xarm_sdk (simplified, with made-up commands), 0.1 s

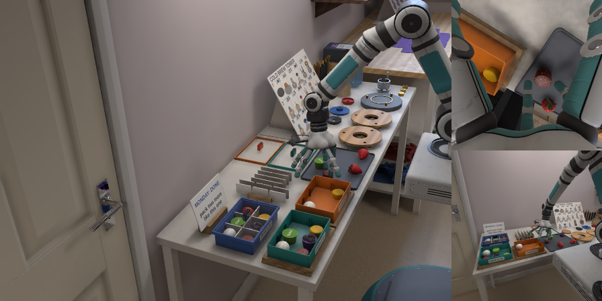R 458 101 53, -18 21 -96, -47 -88 -10, 125, tips 0 -119 127, 112 -36 129, 40 54 147, -12 22 156, -112 -36 129. Base. Camera -2 1631 988, 43 -77 -47, -89 -46 -6
arm.set_servo_cartesian([458.0, 101.4, 53.1, -174.2, 14.9, -26.7])
arm.set_gripper_position(670)
arm.move_thumb(0.0, -118.5, 127.0)
arm.move_index(111.5, -36.5, 129.2)
arm.move_middle(39.9, 54.1, 147.0)
arm.move_ring(-12.5, 21.9, 155.6)
arm.move_little(-111.9, -36.2, 129.2)
base.move(0.0, 0.0, 0.0)

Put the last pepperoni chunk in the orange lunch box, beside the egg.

arm.set_servo_cartesian([457.8, 101.4, 41.2, -174.2, 14.8, -26.7])
arm.set_gripper_position(669)
arm.move_thumb(0.0, -118.8, 127.0)
arm.move_index(111.7, -36.5, 129.1)
arm.move_middle(40.0, 54.0, 147.1)
arm.move_ring(-12.1, 21.6, 155.3)
arm.move_little(-112.1, -36.1, 129.6)
base.move(0.0, 0.1, 0.0)
